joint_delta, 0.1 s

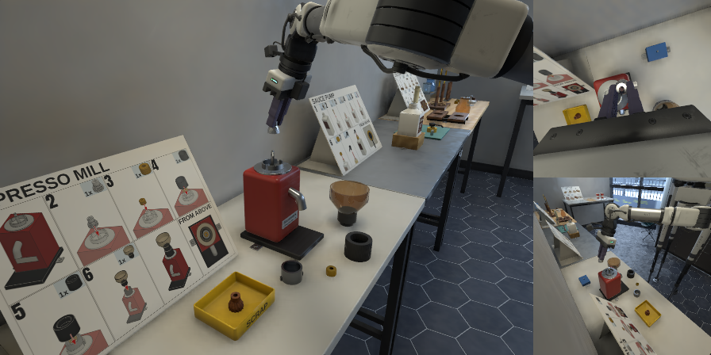R joints -31 106 91 88 90 75 -47, 862 -155 285, 37 -7 -93, -21 -98 -1, 17. Torso joints 645. Camera 524 583 471, 41 -83 -38, -90 -44 -1

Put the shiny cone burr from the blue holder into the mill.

R440492489554510498493494
